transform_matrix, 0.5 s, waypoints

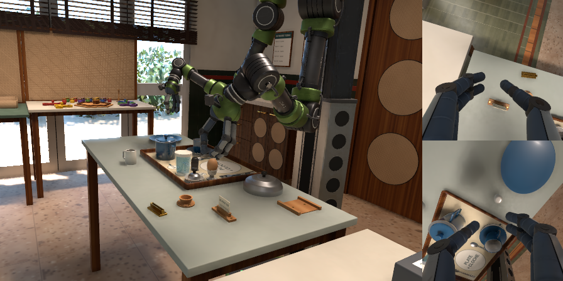R 492 -451 205, 0 0 -100, -59 -81 0, 45, tips 0 -31 145, 12 31 147, -12 31 147. L 484 452 230, 36 22 -91, 50 -87 -1, 26, tips 0 22 145, 12 -21 146, -12 -21 147. Base. Camera 670 1252 448, -22 -95 -23, -98 22 5
right matrix: 0.806 -0.592 -0.002 0.492 -0.592 -0.806 0.005 -0.451 -0.005 -0.002 -1.000 0.205; gripper: 0.045; thumb: 0.000 -0.031 0.145; index: 0.012 0.031 0.147; middle: -0.012 0.031 0.147
left matrix: 0.786 0.499 0.363 0.484 0.450 -0.866 0.217 0.452 0.423 -0.008 -0.906 0.230; gripper: 0.026; thumb: 0.000 0.022 0.145; index: 0.012 -0.021 0.146; middle: -0.012 -0.021 0.147
base: 0.000 0.000 0.000

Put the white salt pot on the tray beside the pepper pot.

right matrix: 0.806 -0.592 0.001 0.489 -0.592 -0.806 0.003 -0.450 -0.001 -0.003 -1.000 0.207; thumb: 0.000 -0.032 0.146
left matrix: 0.785 0.499 0.366 0.480 0.450 -0.866 0.217 0.453 0.426 -0.006 -0.905 0.232; index: 0.012 -0.022 0.146
base: 0.017 -0.004 -0.033
